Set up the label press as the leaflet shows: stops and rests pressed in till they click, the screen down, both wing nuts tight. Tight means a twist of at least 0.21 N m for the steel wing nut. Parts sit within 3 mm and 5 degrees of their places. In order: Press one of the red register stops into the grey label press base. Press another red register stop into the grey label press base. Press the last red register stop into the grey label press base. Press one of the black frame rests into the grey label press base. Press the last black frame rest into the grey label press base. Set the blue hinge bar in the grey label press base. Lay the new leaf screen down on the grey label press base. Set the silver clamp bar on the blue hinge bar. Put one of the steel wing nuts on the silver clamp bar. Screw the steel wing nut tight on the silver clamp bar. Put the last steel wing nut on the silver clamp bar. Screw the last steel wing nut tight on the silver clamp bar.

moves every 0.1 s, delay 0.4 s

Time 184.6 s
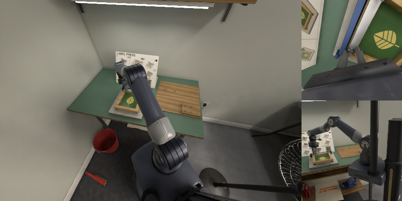C551 R448669415500600500546500411032e484577346

R501470499
R504466497
R512468492
R523474486
R533480479
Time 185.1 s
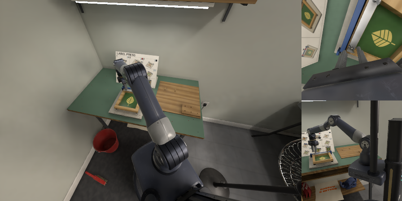C551 R448661415500600501546500411032e485574344

R541484474
R543486472
R542487473
R539488474
R533489478
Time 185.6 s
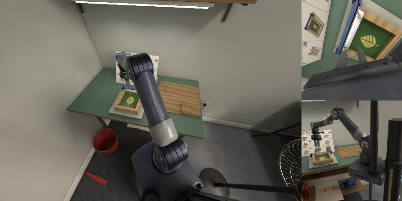C551 R461648406500600501546501411032e494557335

R525492484
R515495490
hold
R502499499
hold
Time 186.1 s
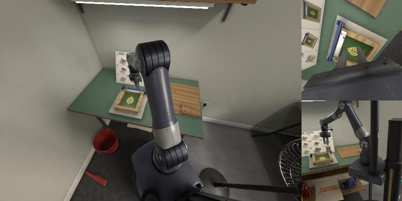C551 R479642394500600501546501411032e505543323

hold
R500500499
hold
hold
hold
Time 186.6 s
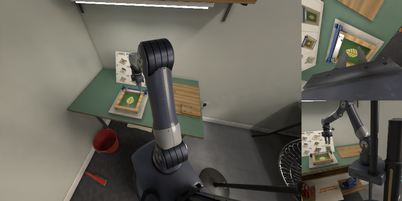C551 R481642393500600500546500411032e506543322

hold
hold
hold
hold
hold
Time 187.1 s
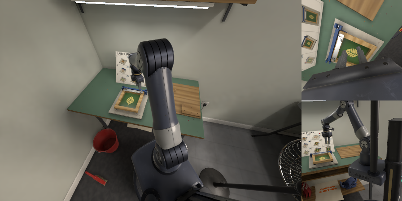C551 R481642393500600500546500411032e506543322

hold
